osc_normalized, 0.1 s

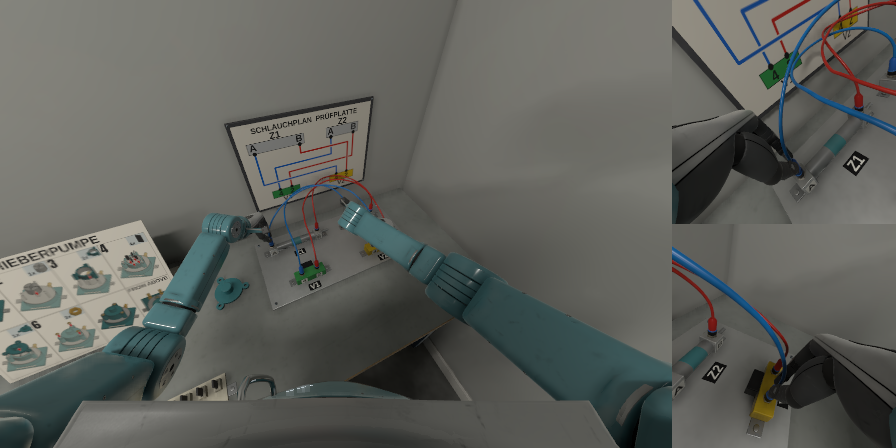R 567 -134 90, 25 6 -97, 23 -97 0, 0, tips 16 36 125, 16 53 126, 6 44 71. L 562 226 96, 5 -25 -97, -98 -17 -1, 0, tips 16 -36 125, 16 -56 126, 6 -43 71. Base. Head 0 49. Camera 98 0 688, 66 0 -75, 0 -100 0

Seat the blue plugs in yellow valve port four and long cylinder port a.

[0.000, 0.000, 0.000, 0.000, 0.000, 0.000, 1.00, 0.000, 0.000, 0.000, 0.000, 0.000, 0.000, 0.000, 0.000, 0.000, 0.002, -0.003, -0.016, 0.000, 0.000, 0.000, 0.99, 0.000, 0.000, 0.000, 0.000, 0.000, 0.000, 0.000, 0.000, 0.000, 0.000, 0.000, 0.000, 0.000, 0.000]
